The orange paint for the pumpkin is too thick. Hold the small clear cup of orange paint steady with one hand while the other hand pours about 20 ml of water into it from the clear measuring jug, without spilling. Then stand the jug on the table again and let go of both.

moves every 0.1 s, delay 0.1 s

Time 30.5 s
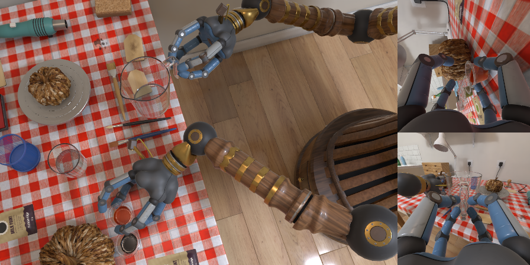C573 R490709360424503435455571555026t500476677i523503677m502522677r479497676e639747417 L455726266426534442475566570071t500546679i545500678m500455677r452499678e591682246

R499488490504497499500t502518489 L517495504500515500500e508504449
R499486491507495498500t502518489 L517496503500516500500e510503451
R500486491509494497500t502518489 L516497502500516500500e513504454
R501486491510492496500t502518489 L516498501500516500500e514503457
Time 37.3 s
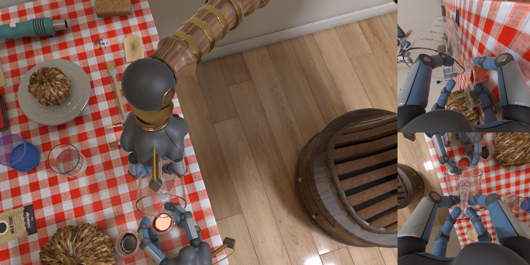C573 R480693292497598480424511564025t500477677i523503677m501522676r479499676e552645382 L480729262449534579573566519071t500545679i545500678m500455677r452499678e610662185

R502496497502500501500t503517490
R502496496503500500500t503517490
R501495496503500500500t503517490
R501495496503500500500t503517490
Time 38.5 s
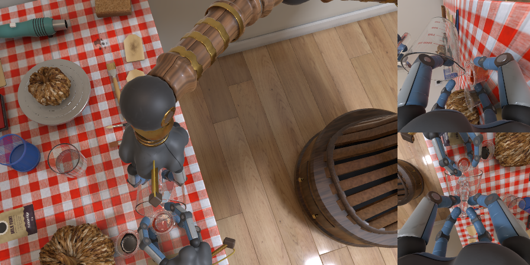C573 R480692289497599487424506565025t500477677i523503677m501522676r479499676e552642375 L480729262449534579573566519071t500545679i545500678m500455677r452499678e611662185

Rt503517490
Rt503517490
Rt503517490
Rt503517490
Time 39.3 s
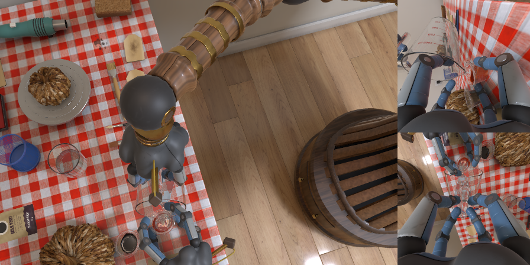C573 R480692289497599487424506565025t500477677i523503677m501522676r479499676e552642375 L480729262449534579573566519071t500545679i545500678m500455677r452499678e611662185

Rt502517490
Rt502517490r516514490
Rt503517490
Rt503517490
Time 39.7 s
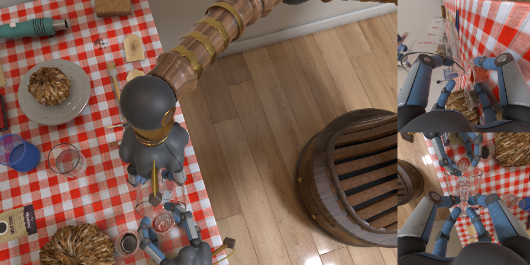C573 R480692289497599487424506565025t500477677i523503677m501522676r479499676e552642375 L480729262449534579573566519071t500545679i545500678m500455677r452499678e611662185

Rt503517490
Rt503517490
Rt503517490
Rt503517490
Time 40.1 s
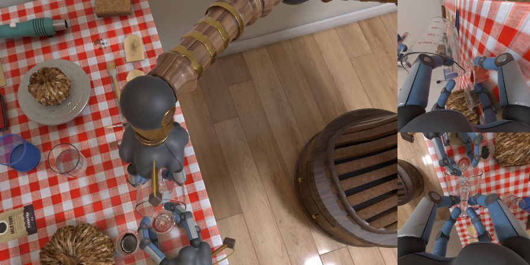C573 R480692289497599487424506565025t500477677i523503677m501522676r479499676e552642375 L480729262449534579573566519071t500545679i545500678m500455677r452499678e611662185

Rt503517490
Rt503517490
Rt503517490
Rt503517490
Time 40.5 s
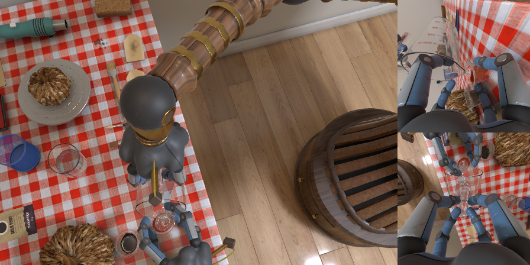C573 R480692289497599487424506565025t500477677i523503677m501522676r479499676e552642375 L480729262449534579573566519071t500545679i545500678m500455677r452499678e611662185

Rt503517490
R501499502t503517490
R501499503498500500500t503517490
R501501505496500500500t503517490e500504506
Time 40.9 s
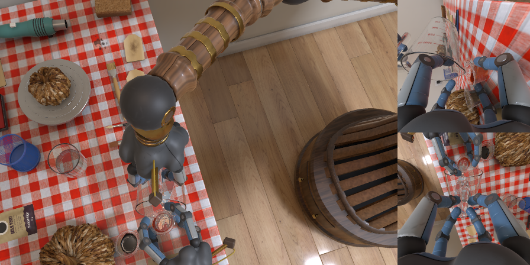C573 R480692289497599487424506565025t500477677i523503677m501522676r479499676e552642376 L480729262449534579573566519071t500545679i545500678m500455677r452499678e611662185

R502502507495500500500t503517490
R501502507496500500500t503517490
R501501505496500500500t503517490
R501500503t503517490
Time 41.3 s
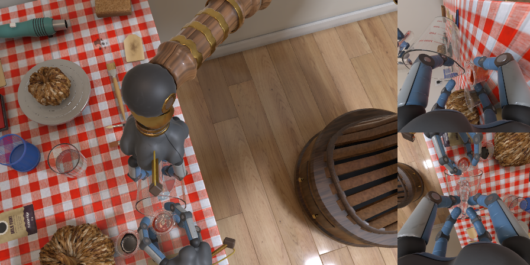C573 R480693292497598480424510564025t500476677i523503677m501522676r479499676e552644382 L480729263449534579573566518071t500545679i545500678m500455677r452499678e611662185

Rt503517490
Rt503517490
Rt503517490
Rt503517490
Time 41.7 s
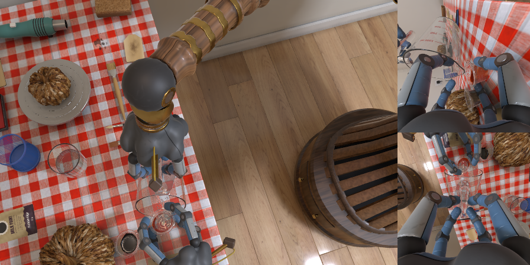C573 R480693292497598479424511564025t500477677i523503677m501522676r479499676e552645383 L480729262449534579573566519071t500545679i545500678m500455677r452499678e611662185

Rt503517491r516514491
Rt503517491
Rt503517490
Rt503517490m486483490
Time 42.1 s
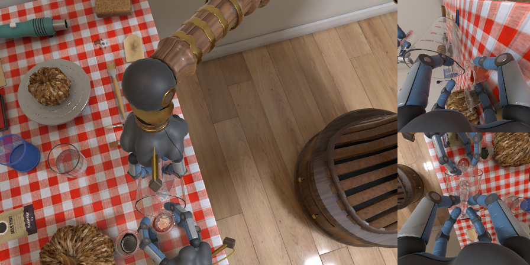C573 R480693292497598479424511564025t500476677i523503677m501522676r479498676e552645383 L480729262449534579573566518071t500545679i545500678m500455677r452499678e611662185

Rt503517490
Rt503517490
Rt503517490
Rt503517490
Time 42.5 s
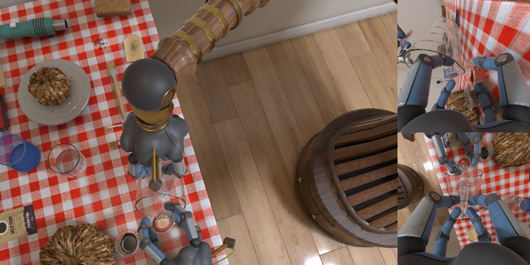C573 R480693292497598479424511564025t500476677i523503677m501522676r479499676e552645383 L480729262449534579573566518071t500545679i545500678m500455677r452499678e611662185

Rt503517490
Rt503518490
Rt503518490
Rt503518490
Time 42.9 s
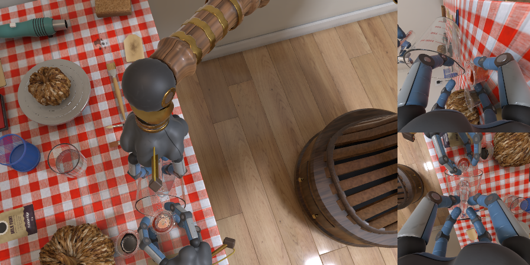C573 R480693292497598479424511564025t500476677i523503677m501522676r479499676e552645383 L480729262449534579573566518071t500545679i545500678m500455677r452499678e611662185

R502498502t503517490
R502498504t503517490
R502498508499500500500t503517490
R503498512t503518490m487483490
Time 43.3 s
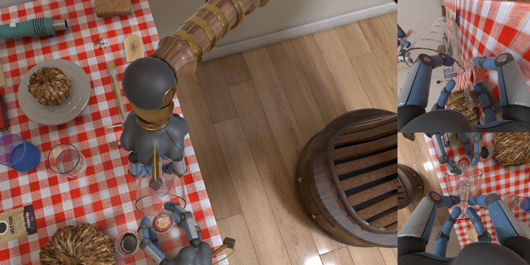C573 R480693293497598479424511564025t500476677i523503677m501522676r479499676e552645384 L480729262449534579573566519071t500545679i545500678m500455677r452499678e611662185

R503498516499500500500t503518490
R503498518498499501500t503518490
R503499519498499501500t503517490
R503499520497500501500t503518489e503504518
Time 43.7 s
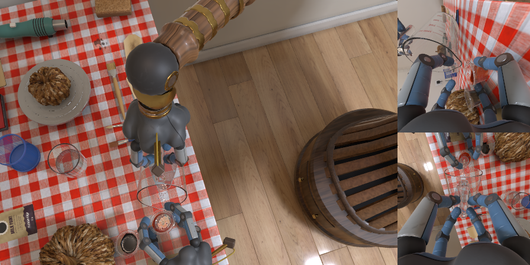C573 R481693300496597477424512563025t500476677i523503677m501522676r479499676e554647393 L480729262449534579573566518071t500545679i545500678m500455677r452499678e611662185

R504498520495501501500t502518489
R506498520494502501500t502518489
R508500519492504502500t502517489
R510499516491505503500t502517490
